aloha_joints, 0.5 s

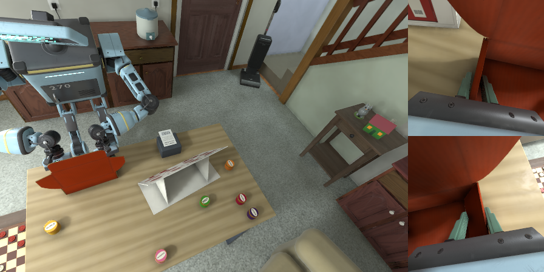R joints 92 35 -84 111 33 -80 78, 555 -130 50, 58 0 -81, 1 -100 0, 39. L joints 91 23 -86 102 31 -91 79, 550 93 25, 55 16 -82, 5 -99 -15, 22. Torso joints 404. Base. Camera 1197 115 1075, -49 40 -78, 44 88 17
[1.585, 0.404, -1.509, 1.780, 0.538, -1.589, 1.375, 0.20, 1.600, 0.613, -1.467, 1.929, 0.582, -1.396, 1.353, 0.35, 0.404, 0.000, 0.000, 0.000]

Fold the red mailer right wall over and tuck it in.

[1.569, 0.396, -1.538, 1.763, 0.487, -1.569, 1.393, 0.17, 1.633, 0.536, -1.556, 1.847, 0.530, -1.566, 1.270, 0.21, 0.403, 0.000, 0.000, 0.000]
